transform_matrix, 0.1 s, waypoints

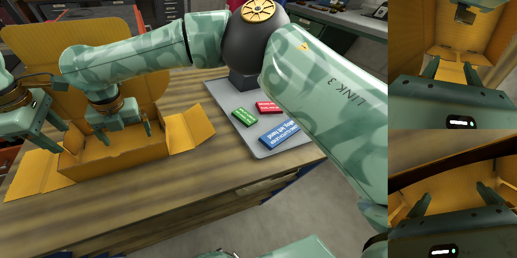R 528 96 28, 0 0 -100, 1 -100 0, 110. L 524 244 82, 6 0 -100, -100 -2 -6, 58. Base. Head -16 50. Camera 220 -22 377, 62 -18 -77, -27 -96 0
right matrix: 1.000 0.011 -0.001 0.528 0.011 -1.000 0.004 0.096 -0.001 -0.004 -1.000 0.028; gripper: 0.110
left matrix: 0.018 -0.998 0.057 0.524 -1.000 -0.018 0.000 0.244 0.001 -0.057 -0.998 0.082; gripper: 0.058
base: 0.000 0.000 0.000
head: -0.278 0.872

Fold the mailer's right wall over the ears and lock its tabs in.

right matrix: 1.000 0.010 -0.005 0.527 0.010 -1.000 0.005 0.071 -0.005 -0.005 -1.000 0.073; gripper: 0.070
left matrix: 0.031 -0.998 0.053 0.525 -1.000 -0.031 0.003 0.245 -0.001 -0.053 -0.999 0.072; gripper: 0.059
head: -0.277 0.872
